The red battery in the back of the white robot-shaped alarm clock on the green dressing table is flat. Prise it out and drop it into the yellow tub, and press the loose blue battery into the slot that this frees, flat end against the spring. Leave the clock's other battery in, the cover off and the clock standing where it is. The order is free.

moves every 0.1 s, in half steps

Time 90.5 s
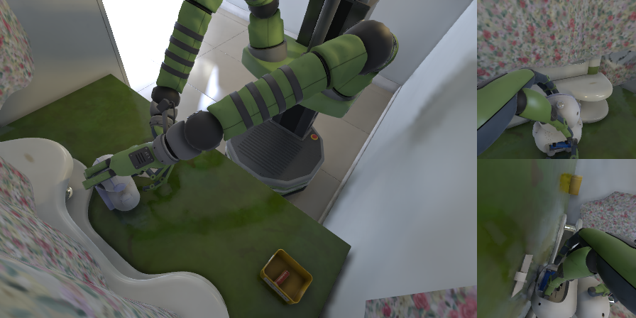C555 R447650332441540430577500436030t516508646i515573643m506534580e495553437 L441628326445581521566527570074t520494647i525407643m507403643e571563370

R510498486 L501546513
R510498486
R508498488e510506493 L500546515
Rt499504500
Rt499506500
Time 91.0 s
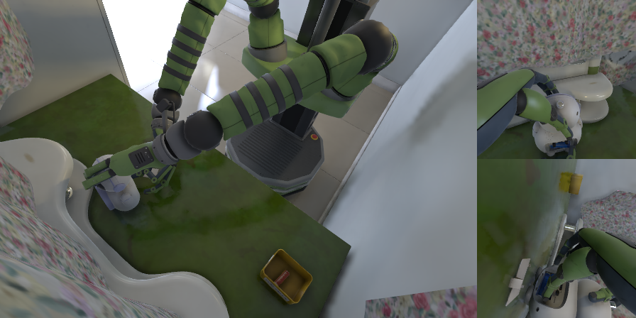C555 R448650330441540431576500435033t516505646i515573643m506533580e497554435 L440628326445581521566527570074t520494647i524407643m507403643e571563371

Rt498507500
hold
R504498493t498507500
R507498490500500500500t497508500
R510496486 L500546516
R511496484498500499500t497507500
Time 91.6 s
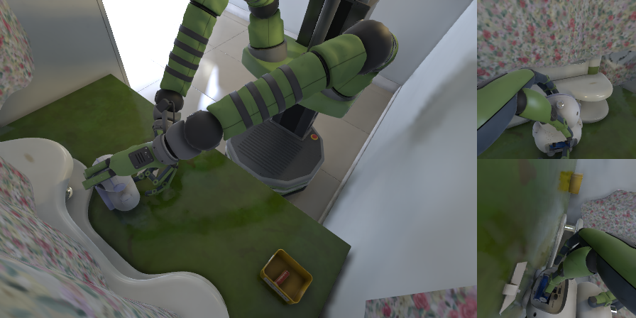C555 R449650328440541431576500435026t515513646i515573643m506534580e498554435 L440628326445581521566527570074t520494647i524407643m507403643e571563371

R500498492 L500546516
R498498493t497500500
R495498495
Rt497499500
Rt497499500
Rt497499500
Rt497498499
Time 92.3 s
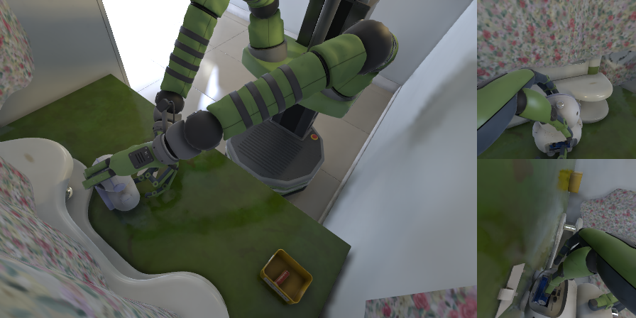C555 R449650327440540431575500434027t515511646i515573643m506534580e498555434 L440628326445581521566527570074t520494647i524407643m506403643e570563371

R494500498500498500500 L502546517
R493502502500492500500 L502546515
R490502506500486500500t497498499 L504546514
R486502504500482500500
R485500500500480500500t497496499 L504546514
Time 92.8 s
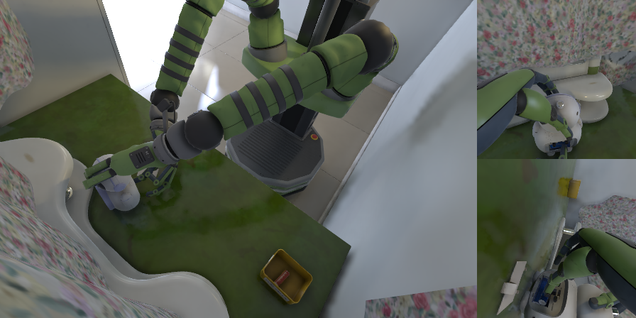C555 R449650328446541427580500440027t515511646i515573643m506534580e495555435 L441628326444580521566527570074t519494648i524407643m507403643e571563370

R483500493 L504546516
R482498489500492500500
R485500487t497496499 L504546516
hold
hold
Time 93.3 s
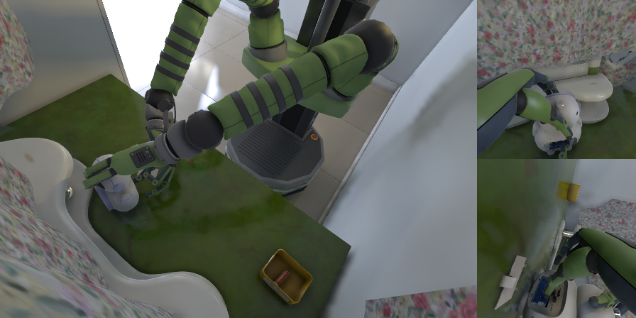C555 R449650327448541425582500443029t516509646i515573643m506534581e493556436 L441628326444580520566529570074t519493648i525406643m507402643e571563370

Rt496497499
hold
R492500500 L506546514
R497500510498500499500t495498499 L506546510
R498500522498506499500 L506546508
R495500532500512500500 L506546508
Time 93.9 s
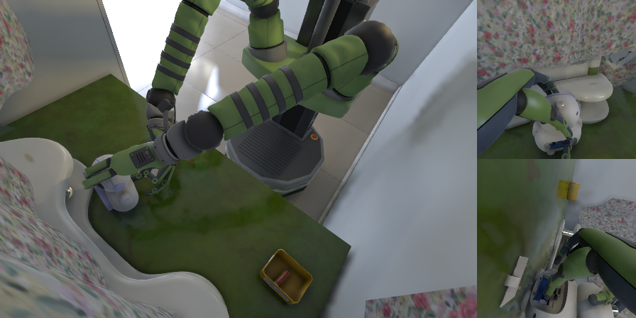C555 R448650329446541426581499441030t514508646i515573643m506534581e493555436 L440628326444580520566529570074t519493648i525407643m507402643e571563370

R490500528499514502500t499499500 L506546508
R484500514500514500500t501501500
R484500504500510500500
hold
hold
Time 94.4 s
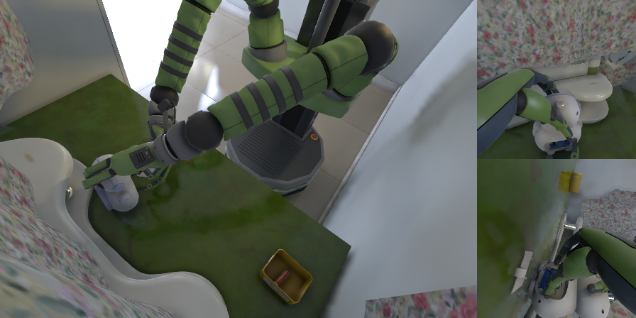C555 R445650332440541431576500435029t515509646i515573643m506534581e494554437 L441628326444580521566528569074t519493648i525407643m507402643e571563370

hold
R499500496500502500500
R499502489500504500500
R502502484 L504546509
R505500481
R508498479 L503546513
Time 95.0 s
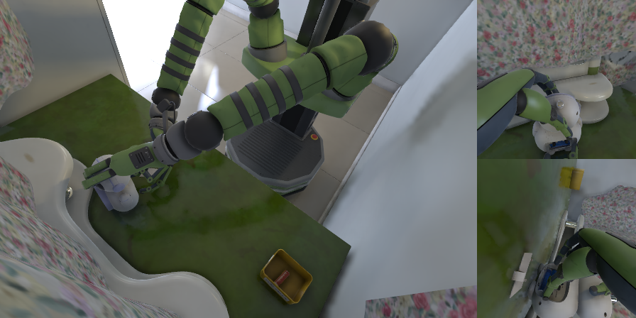C555 R445651330438541433574500433033t517505646i515573643m506533581e496554436 L440628325444580521566528570074t519493648i525406643m507402643e571563370

R510498480t498504500 L502546515
R509496484t497507500
R506496487t497508501
hold
R499498498t497503500 L502546515
Rt496503500
R499498502500496500500 L504546514
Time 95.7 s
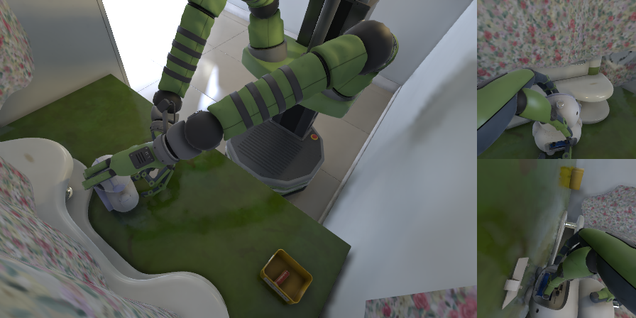C555 R447651328439541432574500433030t516509646i515573643m506534581e496555435 L440628325444580520566528570074t519493648i525406643m507402643e571563370

R500496508500494500500 L505546512
R494496513500494500500t496503500 L506546510
R488496513500498500500 L506546510
R485498508
R485500500
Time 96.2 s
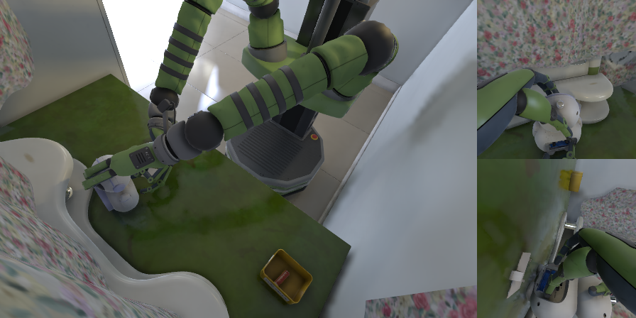C555 R445650330440541431576500434028t514511646i515573643m506534581e495554436 L441628325444580520566528570074t519493648i525407643m507402643e571563370

R491500493
R499500487t498501500 L503546511
R506500485t498501500 L503546513
R509500484 L502546515
R511500482 L502546517
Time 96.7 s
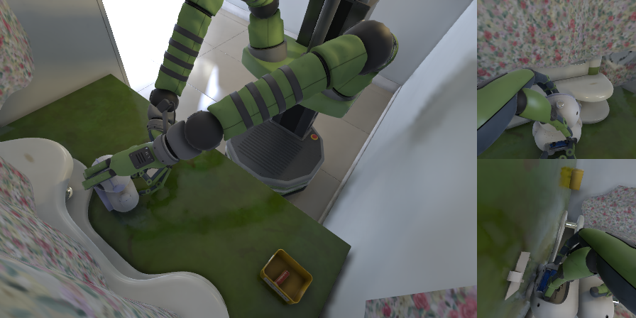C555 R445650328440541432575500434033t515506646i515573643m506534581e495555436 L440628325444580520566528570074t519493648i525406643m507402643e571563370

R512500480 L499546518
R509500482t498507500
Rt498509501
Rt498510501
Rt498512501
Rt499513501
R505498489498496499500t499514501
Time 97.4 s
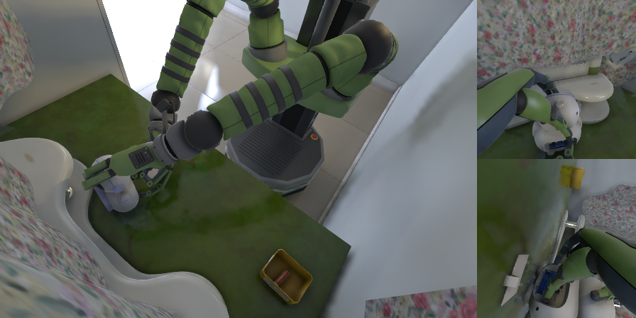C555 R446650327439541433574501433034t514504645i515573643m506533581e496556435 L440628325444580520566528570074t519493648i524406643m507402643e571563370

Rt499515501
R508500488498496499500t499515501
R508502486498500499500t499516501
R509504484498502499500
R511506484498504499500t499516501i500499500
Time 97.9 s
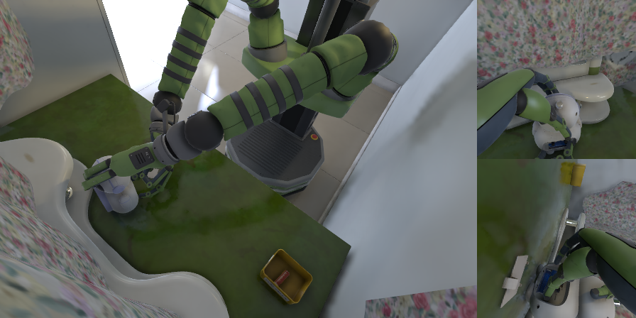C555 R445651327437541434572501431032t514507646i515574644m506534581e497556434 L441627325444580520566528570074t516493647i525407643m507402643e571563370

R510508486t499516501
R508508488 L499548520
R508508488t501517501
Ri500498500
R507506490i500499500
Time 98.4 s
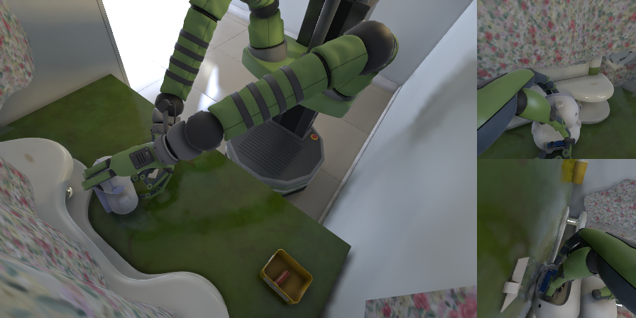C555 R446651326435540435571501430030t513508646i515572644m506534581e498557433 L441627325444580520566529570074t515493647i525407643m507402643e571563370

Rt503516501
Rt503516501i500501500
hold
Ri506486501
Ri506483498
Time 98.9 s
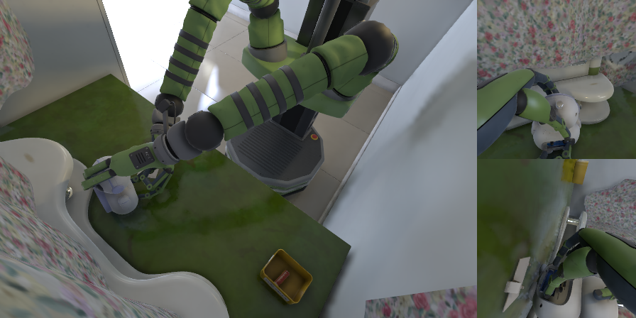C555 R445652326435541435571501430025t515509646i519565645m506534581e498557433 L441627325444580520566529570074t515493647i525407643m507402643e571563370

Ri504481497
Ri501481494
Ri500485496
hold
hold
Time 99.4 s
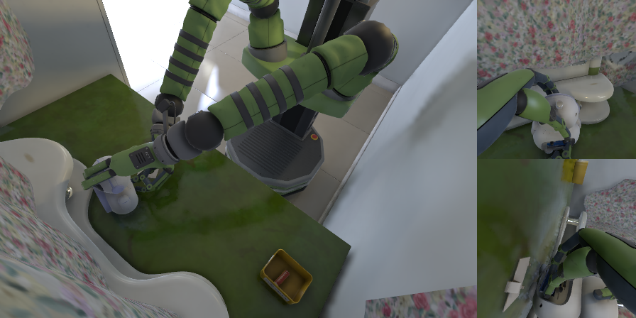C555 R445652326435541435571501430013t515509646i521541638m506534581e498557433 L441627325444580520566529570074t515493647i525407643m507402643e571563370

Ri500499499
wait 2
R508502486497508497500
R507500483495518495500
R508498479495526495500
R508498479495526495500
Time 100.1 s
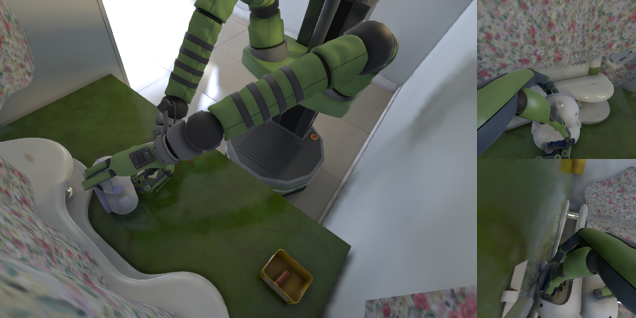C555 R445652326430541442563498422013t515510646i521540637m506534581e502557431 L441627325444580520566529570074t515493647i525407643m507402643e571563370

R506498479493526494500
R503496480493526494500
R503496480493526494500
R503496480495526495500
R503498482
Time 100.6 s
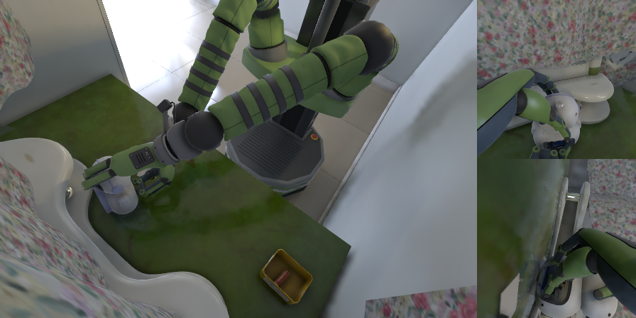C555 R444651324420543459543493410013t515510646i521540637m506534581e513560427 L441627325444580520566529570074t515493647i525407643m507402643e571563370

R504498487496506499500
hold
hold
hold
R505496491498494499500i499500501
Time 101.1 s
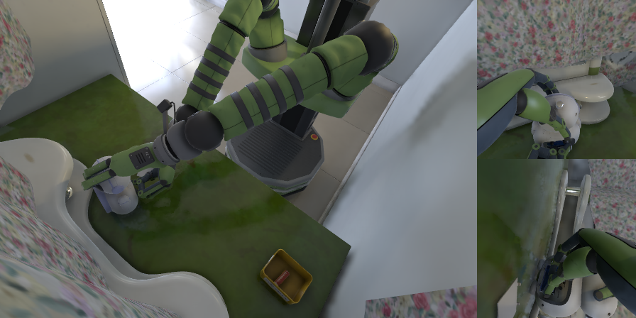C555 R444651324418543462539492408013t516510646i521540637m506534581e516561426 L441627325444580520566529570074t515493647i525407643m507402643e571563370

R503494490
R503492490498492499500
R500492494498492499500
R496488499498492499500i501501499
R496488499499492502500i502501499 L501548519
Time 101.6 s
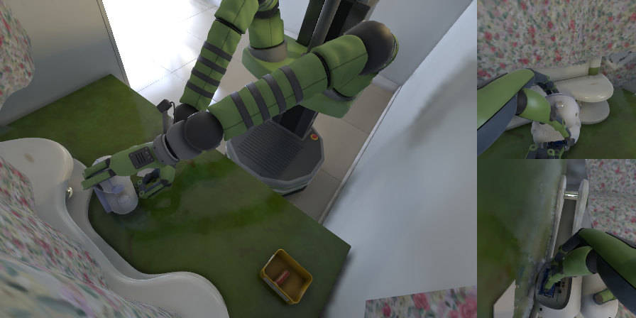C555 R445651323420543458543492410004t519518647i521540638m506534581e513560427 L440627325444580520566529570074t516493647i525407643m507402643e571563370

Ri502501499
Ri501500500
Ri499500500 L501548519
R497492495
hold
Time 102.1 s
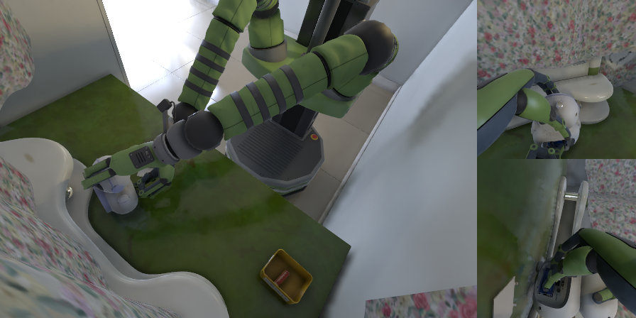C555 R444650323421543457544492411004t520519647i521541637m506534581e512559427 L440627325444580520566529570074t516493647i525407643m507402643e571563370

hold
R499498502500500500500i500499501 L499498502500500500500
hold
Ri500499501
L500502506
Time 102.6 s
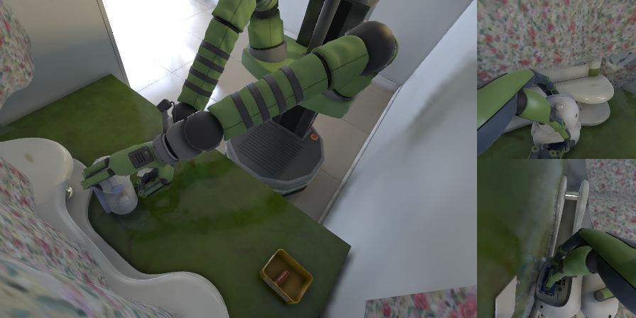C555 R444651324421544457544492411001t518521647i521540638m506534581e512559427 L440627325443580519566530569074t515495647i524409644m506403644e572563370

Lt502459500i497536493m500522497
R506496502i500500499
R516496511499494502500
R529494523501488504500
R540490536505480505500
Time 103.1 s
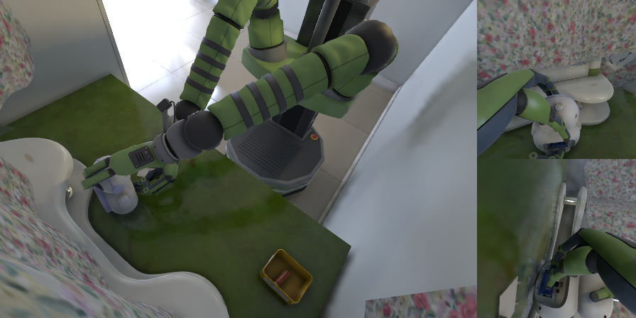C555 R447650326422542453549493413000t517523647i521541638m506534581e512557428 L440627325443580520566529570074t514495647i524409644m506404644e572562370

R548484542506472508500
R551480547506468508500
R548482542506470508500
R529488529503480505500
R513496512
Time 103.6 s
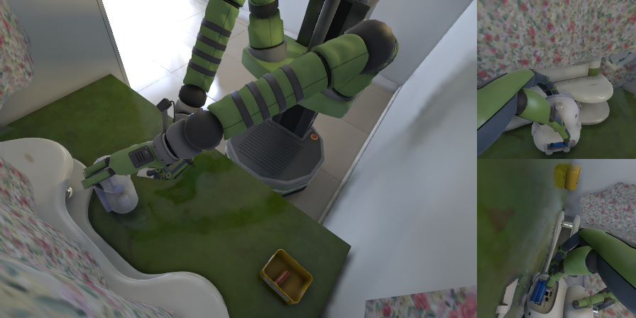C555 R458646333431540440566500425000t517523647i521541638m506534581e510546436 L440627325444580520566529570074t514495647i524409644m506404644e572562370

Lt504459500
hold
Rt498500500i499503502
Rt498494500i494523506 L501498502
Rt498488500i494529506 L501494502
